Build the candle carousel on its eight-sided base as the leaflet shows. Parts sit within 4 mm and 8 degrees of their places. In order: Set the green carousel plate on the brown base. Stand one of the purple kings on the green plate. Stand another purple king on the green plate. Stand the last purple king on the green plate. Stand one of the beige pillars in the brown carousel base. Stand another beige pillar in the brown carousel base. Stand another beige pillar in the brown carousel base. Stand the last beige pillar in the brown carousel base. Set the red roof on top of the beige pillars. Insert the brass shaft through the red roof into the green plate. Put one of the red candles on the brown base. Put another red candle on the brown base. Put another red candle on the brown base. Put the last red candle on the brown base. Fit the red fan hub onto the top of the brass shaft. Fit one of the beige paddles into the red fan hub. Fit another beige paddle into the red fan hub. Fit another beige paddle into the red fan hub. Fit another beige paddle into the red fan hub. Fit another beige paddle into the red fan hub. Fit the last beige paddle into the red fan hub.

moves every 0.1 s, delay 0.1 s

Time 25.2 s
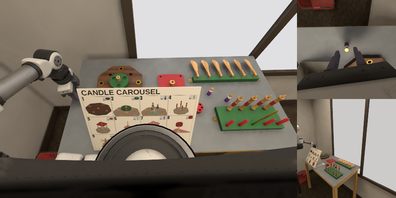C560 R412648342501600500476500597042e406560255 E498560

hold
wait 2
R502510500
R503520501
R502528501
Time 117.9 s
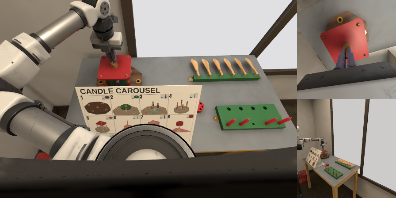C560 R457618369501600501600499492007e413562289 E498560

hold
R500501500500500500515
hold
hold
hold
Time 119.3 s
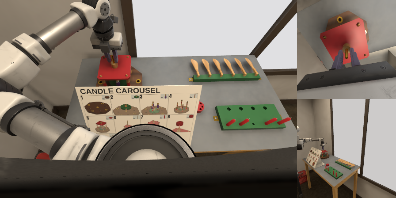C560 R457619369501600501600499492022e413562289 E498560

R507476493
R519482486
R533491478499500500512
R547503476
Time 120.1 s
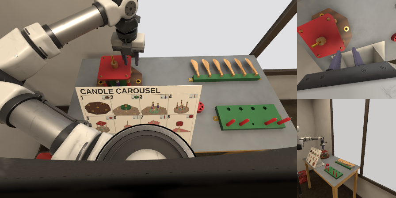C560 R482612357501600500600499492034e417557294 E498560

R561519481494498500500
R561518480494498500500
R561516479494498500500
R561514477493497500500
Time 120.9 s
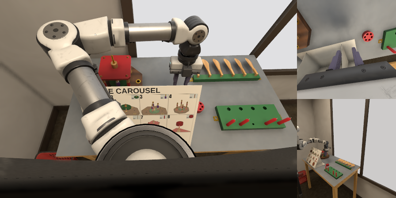C560 R533626339499598483600500499034e446560328 E498560

R560510472493498499500
R559510471493498499500
R559510471494498500500
R556511471496498500500
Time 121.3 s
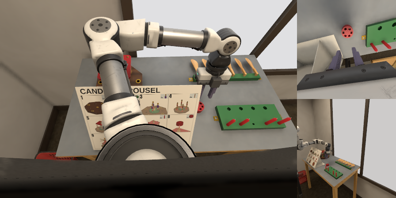C560 R555630328500597474600500501034e468565339 E498560

R553511472498499499500
R544510476
R536508480
R524508485
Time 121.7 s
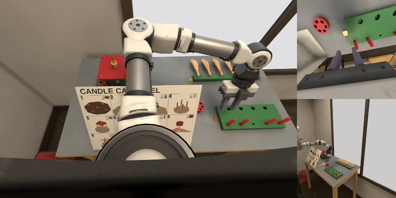C560 R580635315500595469600501503034e490569343 E498560

R515507490
R506504496
R502501499
hold
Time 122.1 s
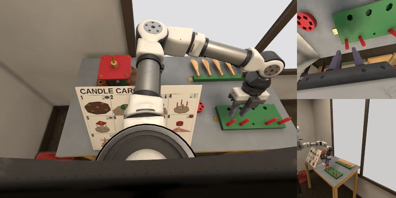C560 R587638310501595469600500503034e498570343 E498560

R500500500
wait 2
R500507497
R501513493e503511501
R501519492
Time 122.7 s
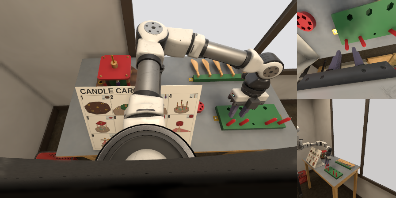C560 R587638310501595469600500503034e498571343 E498560

R501521493
R500519494
R500514495500500500466
R500507498
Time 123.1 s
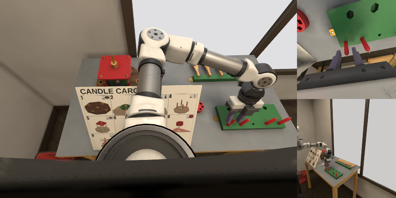C560 R587647307501595469600500503034e499576343 E498560

hold
R500500500
hold
hold
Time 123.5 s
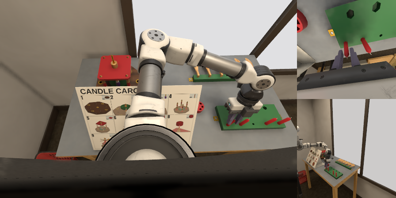C560 R587649306501595469600500503022e500577343 E498560

hold
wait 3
R500489500
R500477500
R500469499
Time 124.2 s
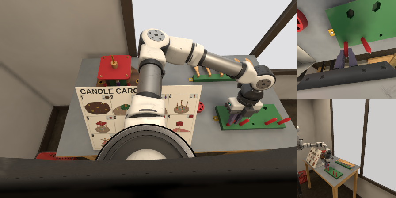C560 R587648306501595469600500503012e500576343 E498560

R500465497
R498455496
R493444496500499500500
R484439496500496500500
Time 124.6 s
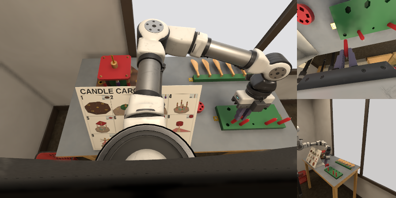C560 R587632305501595469600500503012e499568343 E498560

R475440497499493500500e471471495
R466445499499487500500e458476493
R458451501500482501500
R450458504500480501500
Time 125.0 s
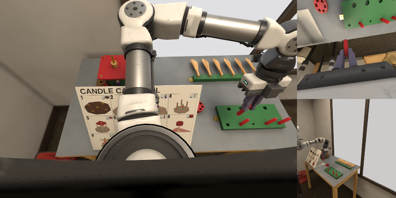C560 R578607305505595470599499514012e486555341 E498560

R445464505500479501500
R442470507500479501500e430489471
R440474508500479501500e430496465
R438478509500479501500e432501459
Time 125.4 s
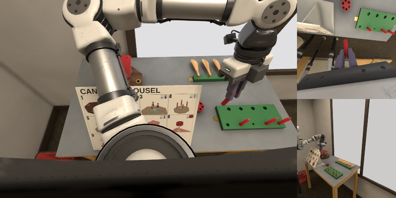C560 R556591307513596474590499543012e459547332 E498560

R437481510500479501500
R436484511499479501500
R436485512499479500500
R436487514500479500500e451517442
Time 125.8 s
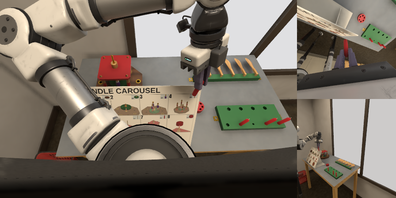C560 R530582311520596479574500568012e432548312 E498560

R435489515500479500500e459519442
R435491517499479500500
R435492518499479500500e473502435
R435495520499479500500e481492434
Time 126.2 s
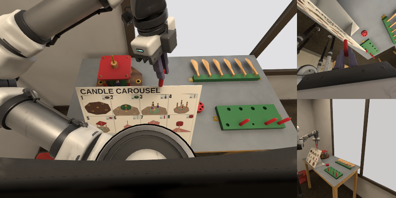C560 R503578317526595486550500587012e414555288 E498560

R435497522500478500500e488488437
R436499524500478500500e493495452
R436502526500479500500e497493461
R437507530500481500500e499492470
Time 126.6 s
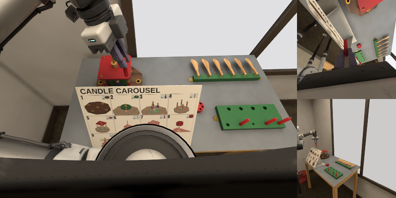C560 R477575326530595493521500598012e408552263 E498560

R439512532501483500500
R442518534501489500500
R446524536501495501500
R452532537500498501500
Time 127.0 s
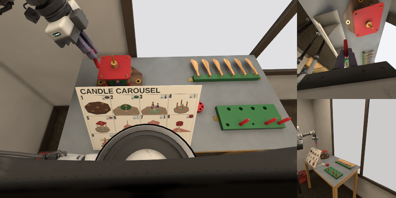C560 R452580338532595500499500600012e408552256 E498560

R459540538
R466548537
R474554535501500501500
R482559532
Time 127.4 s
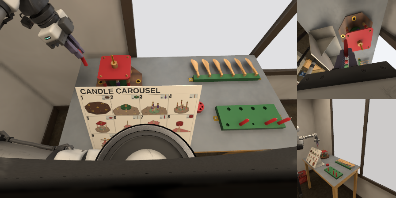C560 R434595353532595500497501600012e407559266 E498560

R489562528
R495563523
R500562518
R504555513e503530509
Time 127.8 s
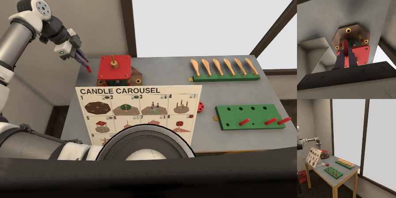C560 R429620364531595500497501600012e408571274 E498560

R506545508e503526507
R505531504
R504520502
R502510501
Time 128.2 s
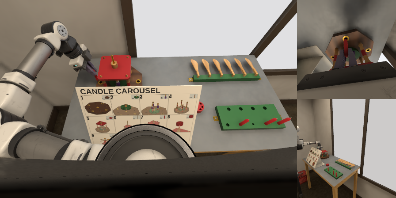C560 R431639368531595501497500600012e409581277 E498560

hold
hold
R500500500
hold
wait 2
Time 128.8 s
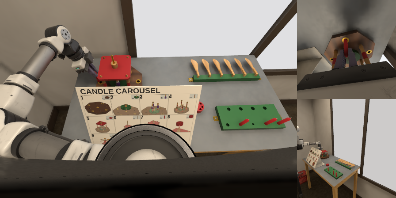C560 R432642368531595501497500600012e409582278 E498560

R502502500
R504504500
R504506500
R501506500
R500507501
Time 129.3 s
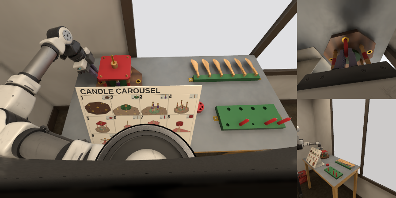C560 R433643368531595501497500600012e409583278 E498560

R500508501
R500511500
R500515500
R500516500
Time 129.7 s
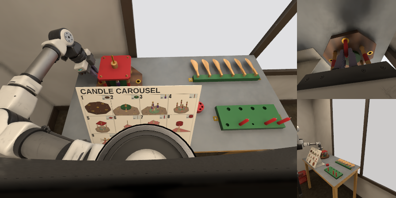C560 R433645369531595501497500600012e409584279 E498560

hold
R500516500
hold
R500515500
R500509500
R500501500
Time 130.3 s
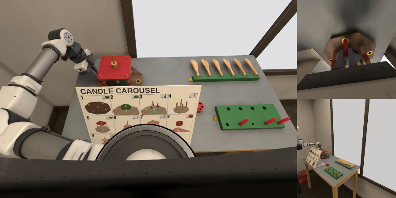C560 R433644369531595501497500600012e409584279 E498560

R500496500
R500491500
R500491500
hold
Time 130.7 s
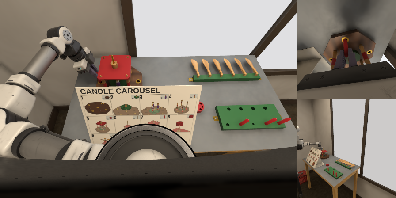C560 R433642369531595501497500600012e409583278 E498560

hold
hold
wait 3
R501504499
R502508499
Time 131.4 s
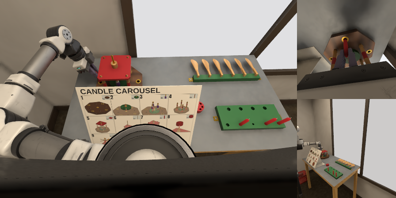C560 R433642369531595501497500600012e409582278 E498560

R501510500
R500509501
R500511500
R500513500
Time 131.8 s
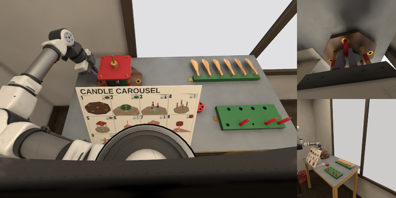C560 R434645369531595501497500600012e409584278 E498560

R500509500
hold
hold
hold
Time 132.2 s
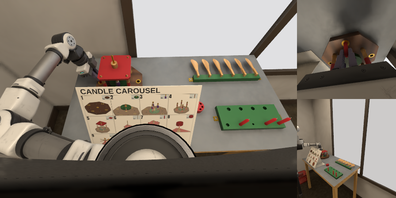C560 R434649369531595501497500600012e409585278 E498560

R500500500500500500510
R500500500500500500506
hold
hold
hold
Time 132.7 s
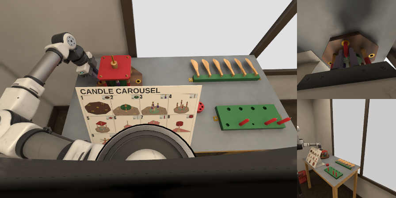C560 R434649368531595501497500600018e409585278 E498560

hold
hold
hold
R497491500
R494481499
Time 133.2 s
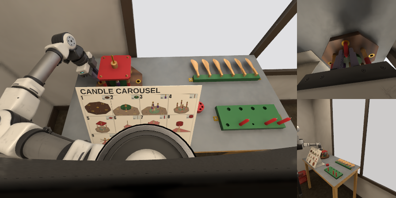C560 R434649368531595501497500600018e409585278 E498560

R491473498
R491468497
R495456495e497481493
R502446491500500500515e497477493
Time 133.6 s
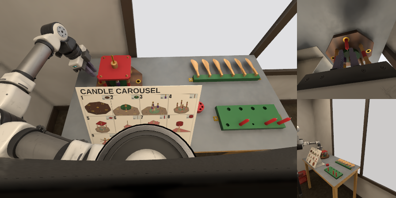C560 R430636368531595501497500600018e409580277 E498560

R518442489500502500500
R533446488500504501500
R548457488499507502500
R556466488499510503500
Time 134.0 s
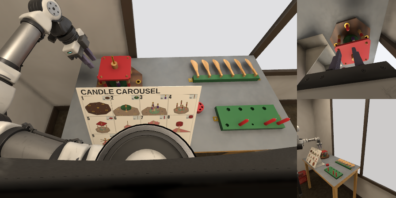C560 R439614363529596500501499600033e408570274 E498560

R563476488500512503500
R565483487500512503500
R567490488500512503500
R568495488500512503500e512492529
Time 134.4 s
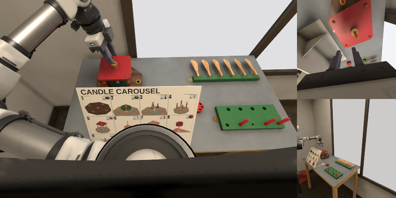C560 R461605358525597496515500599033e410562279 E498560

R568499488501512503500
R567502488501512503500
R567504488501512503500
R567507487501512503500
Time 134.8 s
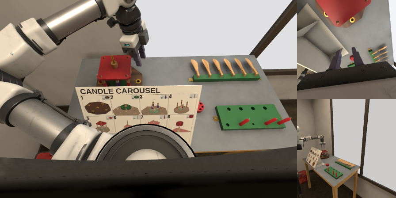C560 R490603353519598494532500595033e416556293 E498560

R566509486501512502500e532495544
R566511486502512502500e537497545
R565513485502512502500e542496544
R565514484502512503500e549495544
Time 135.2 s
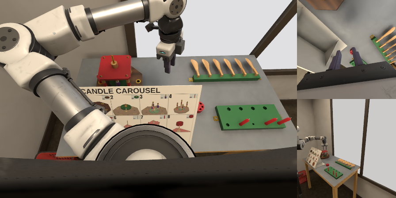C560 R521607347512599493550500587033e429553311 E498560

R565514483502512503500
R564515482502512502500
R563517481502512502500
R562518479503512502500
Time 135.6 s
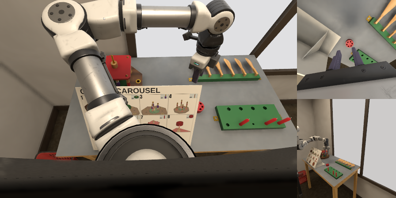C560 R548613339507600493565501576033e451551329 E498560

R562519477503512502500e565505525
R561519476503512501500e567507519
R560520473503512501500e568510514
R558520471503512501500
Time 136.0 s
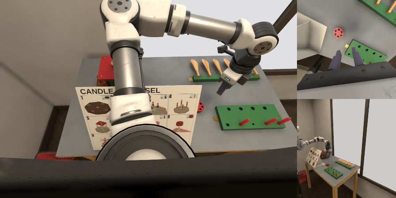C560 R574622329502600497577500564033e479552339 E498560

R555521468503510501500
R550521466502507501500
R540520468
R530518473
